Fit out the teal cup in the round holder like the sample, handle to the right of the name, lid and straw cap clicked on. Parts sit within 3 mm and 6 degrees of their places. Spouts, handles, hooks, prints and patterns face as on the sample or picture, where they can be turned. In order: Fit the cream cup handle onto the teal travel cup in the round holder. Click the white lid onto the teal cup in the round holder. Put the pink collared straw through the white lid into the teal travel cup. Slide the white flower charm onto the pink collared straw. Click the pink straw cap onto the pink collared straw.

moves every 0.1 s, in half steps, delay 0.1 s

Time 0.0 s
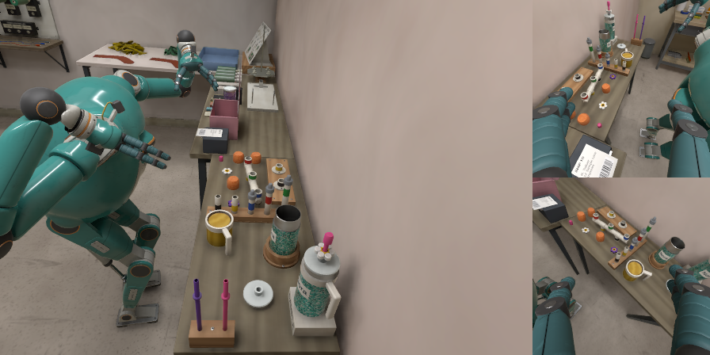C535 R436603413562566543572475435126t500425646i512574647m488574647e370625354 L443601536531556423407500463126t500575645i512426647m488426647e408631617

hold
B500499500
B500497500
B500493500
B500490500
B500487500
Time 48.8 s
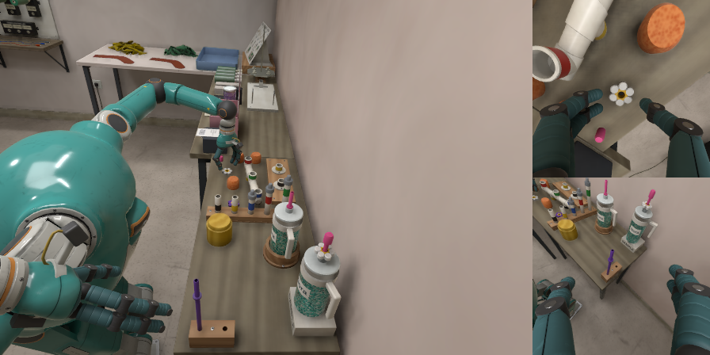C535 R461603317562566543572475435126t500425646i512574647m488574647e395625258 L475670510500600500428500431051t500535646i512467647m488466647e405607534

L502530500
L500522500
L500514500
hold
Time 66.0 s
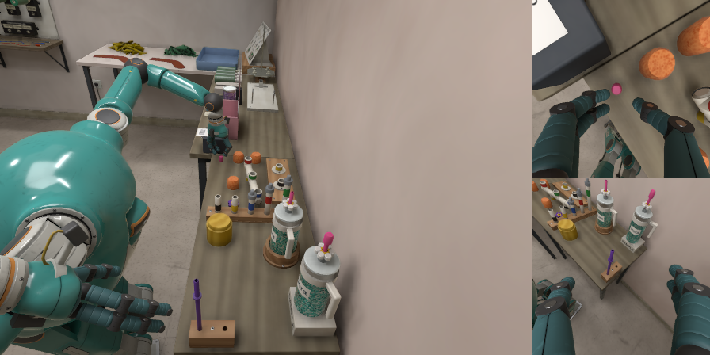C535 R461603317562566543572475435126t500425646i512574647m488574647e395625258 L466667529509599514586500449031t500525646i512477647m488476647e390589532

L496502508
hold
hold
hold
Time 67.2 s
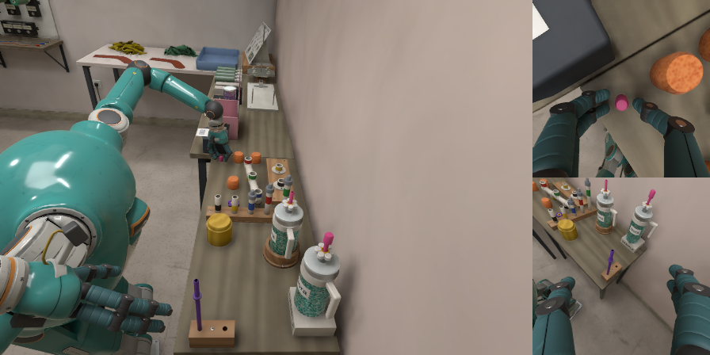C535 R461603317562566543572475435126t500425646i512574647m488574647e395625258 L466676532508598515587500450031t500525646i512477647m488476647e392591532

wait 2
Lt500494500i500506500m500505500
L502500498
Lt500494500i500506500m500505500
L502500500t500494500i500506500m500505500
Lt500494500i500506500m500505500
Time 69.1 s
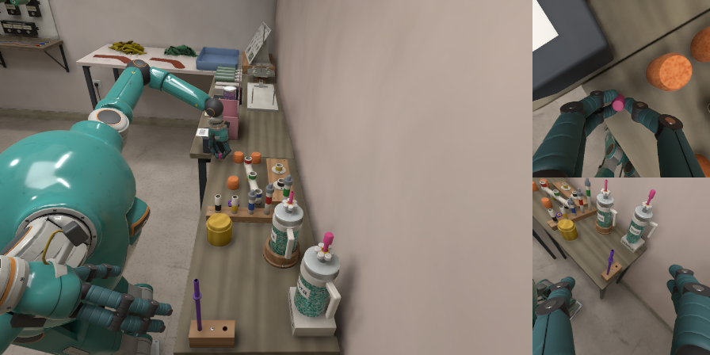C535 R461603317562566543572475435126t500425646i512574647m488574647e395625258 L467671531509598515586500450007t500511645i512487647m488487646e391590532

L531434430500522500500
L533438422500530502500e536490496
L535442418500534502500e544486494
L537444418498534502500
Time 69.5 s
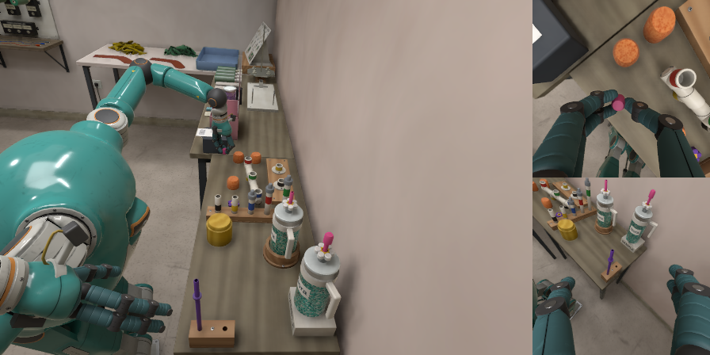C535 R461603317562566543572475435126t500425646i512574647m488574647e395624258 L473657517511598514577500436007t500511645i512487647m488487646e396589532

L537448416498536502500
L539450414500536500500
L539452414500534500500
L539452414498534502500e566482477
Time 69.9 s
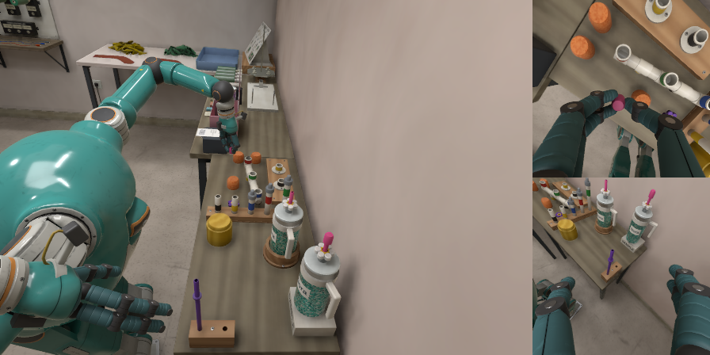C535 R461603317562566543572475435126t500425646i512574647m488574647e395624258 L482645499513599510557501418007t500511645i512487647m488487646e409586530

L539454412498536502500
L539456412500536500500
L539458412500536500500
L541456412500536500500
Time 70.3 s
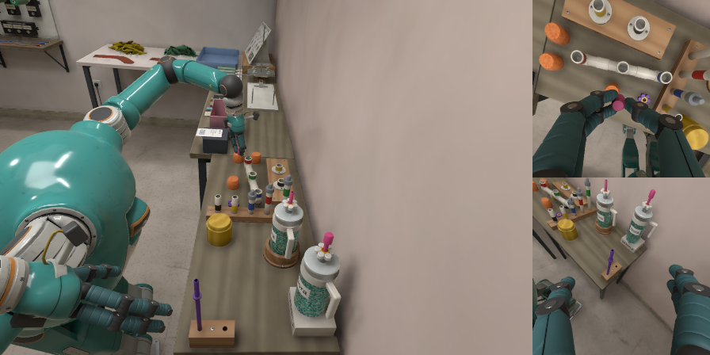C535 R461603317562566543572475435126t500425646i512574647m488574647e395624258 L491635480515599506533501406007t500511645i512487647m488487646e424583524

L541458410500534500500e569480449
L541460410498534500500e565476443
L541462410498536502500
L541464410500536500500
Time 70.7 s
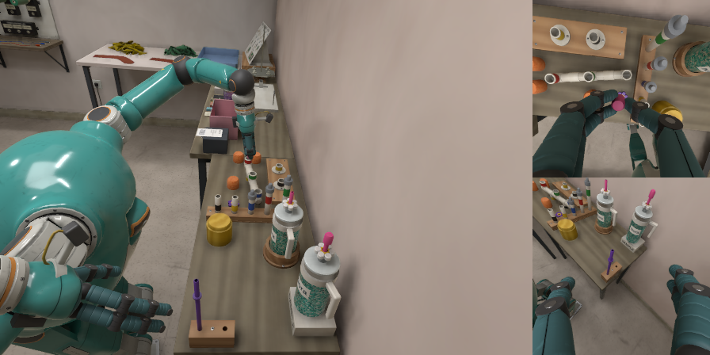C535 R461603317562566543572475435126t500425646i512574647m488574647e395624258 L500626460515599502507501400007t500511645i512487647m488487646e440579513

L541466410500534500500
L541466408500534500500
L541468408500536500500
L543472408500536500500
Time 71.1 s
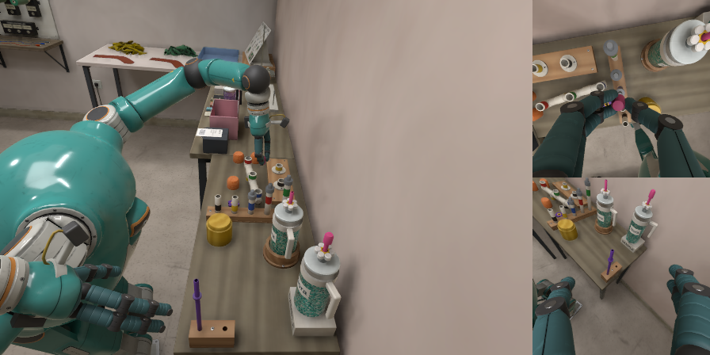C535 R461603317562566543572475435126t500425646i512574647m488574647e395624258 L509618440513599498480501402007t500511645i512487647m488487646e454576497

L541476410500532500500
L539480412498528498500t500478489i500521491m500517493
L535486424498520498500t500480489i500520491m500516493
L529494440500512498500t500477488i500522490m500518492
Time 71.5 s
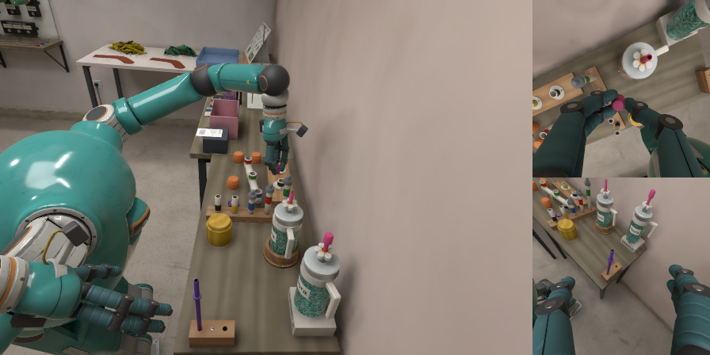C535 R461603317562566543572475435126t500425646i512574647m488574647e395624258 L519612420512599494456500410007t500511645i512487647m488487646e463575477

L520498456500506498500t500478488i500521490
L514500468t500480490i500519491m500516493
L510502482
L506502490
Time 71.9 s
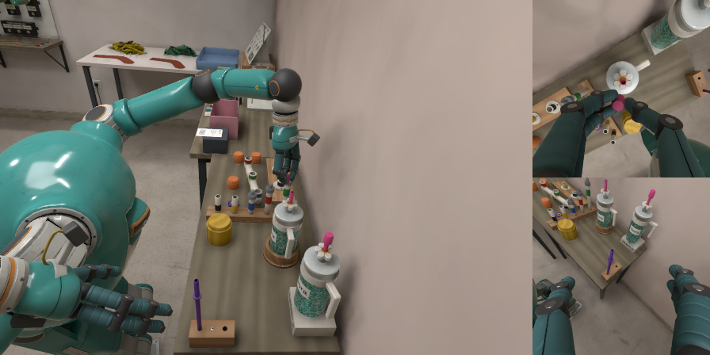C535 R461603317562566543572475435126t500425646i512574647m488574647e395624258 L524611409511599493450500413007t500511645i512488647m488487646e466575465

L502502496
hold
L500500500
hold
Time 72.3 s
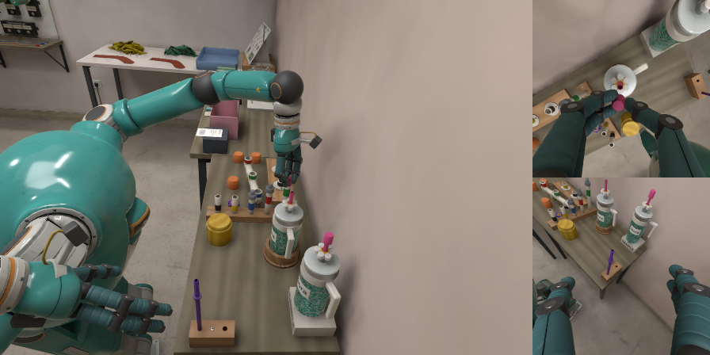C535 R461603317562566543572475435126t500425646i512574647m488574647e395625258 L524612408512599493451500413007t500511645i512488647m488487646e467575463

hold
L508504494502502500500
L516508488506502500500
L518512486506500500500
L514514488506500498500
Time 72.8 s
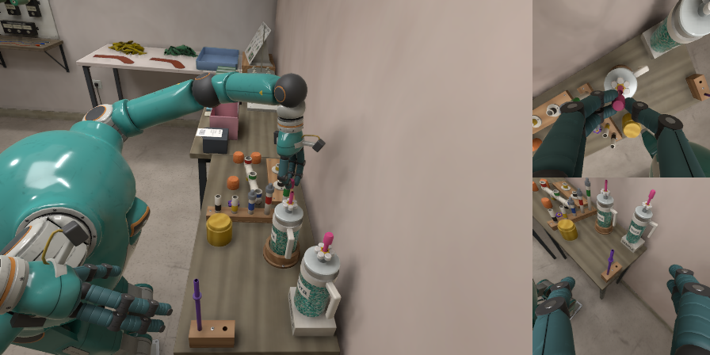C535 R461603317562566543572475435126t500425646i512574647m488574647e395625258 L527613406512599495450502414007t500511645i512488647m488487646e467575459

L508516496
L502514500
L500512500
L500510500
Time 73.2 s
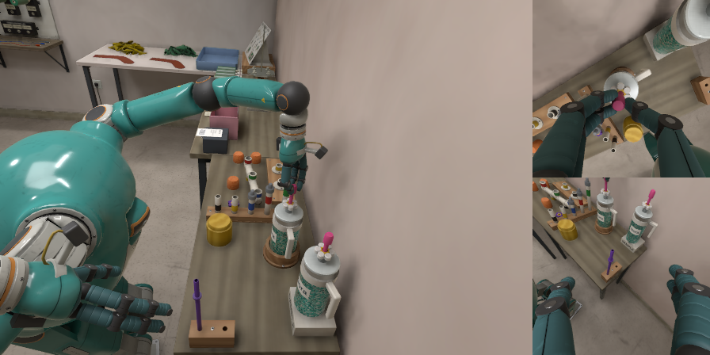C535 R461603317562566543572475435126t500425646i512574647m488574647e395625258 L528616405512599497450504414007t500511645i512488647m488487646e468577457

L500506500
hold
hold
L500508500
L500516500
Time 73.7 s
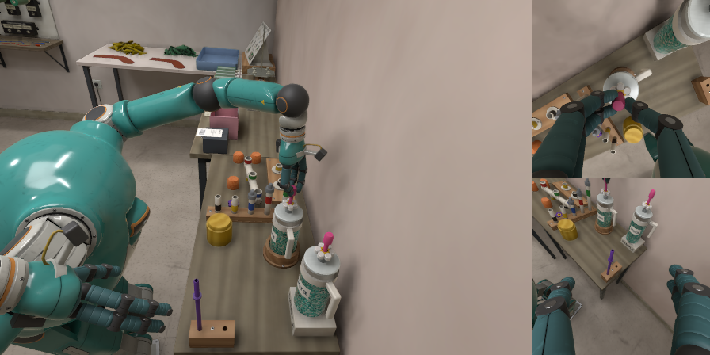C535 R461603317562566543572475435126t500425646i512574647m488574647e395625258 L528617405512599497450504414007t500511645i512488647m488487646e468577457

L500520500
L500518500500500502500t500478489i500520491m500517493
L500518500t500476487i500522490m500519491
L500518500t500473484i500524488m500522489
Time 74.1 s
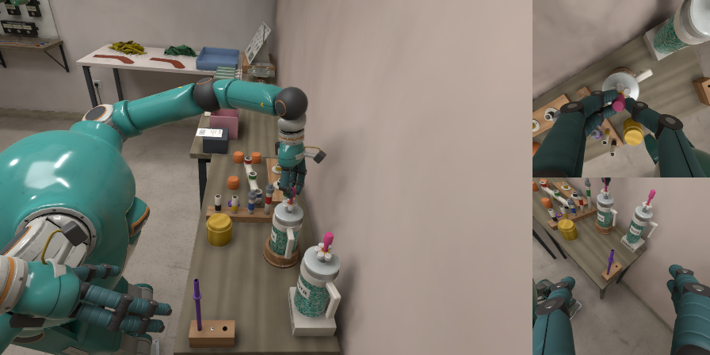C535 R461603317562566543572475435126t500425646i512574647m488574647e395624258 L528619405513599497450504413007t500511645i512488646m488487646e469578458

Lt500472483i500525487m500523489
hold
Lt500473484
R502500500 L502522500
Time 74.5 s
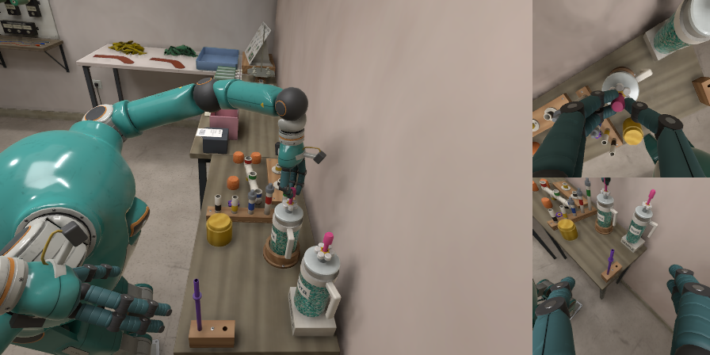C535 R461603317562566543572475435126t500425646i512574647m488574647e395625259 L528619405513599497450504413006t500510644i512488646m488487646e469578458

L502528500
Lt500472483i500524488m500522489
hold
hold
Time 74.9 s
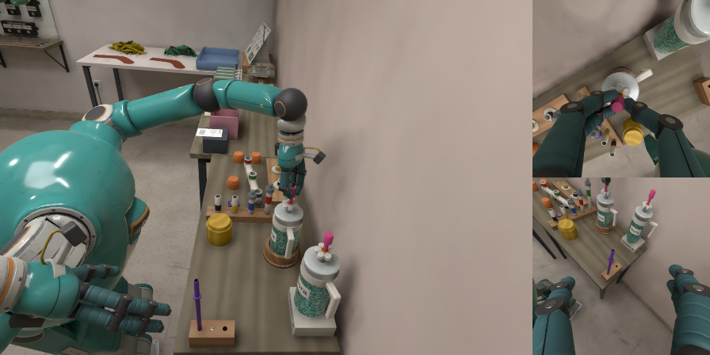C535 R461603317562566543572475435126t500425646i512574647m488574647e395625259 L528620405513599497450504413005t500510644i512488646m488487646e469579458

L502534502
L502540502e504512508
L502538502
hold
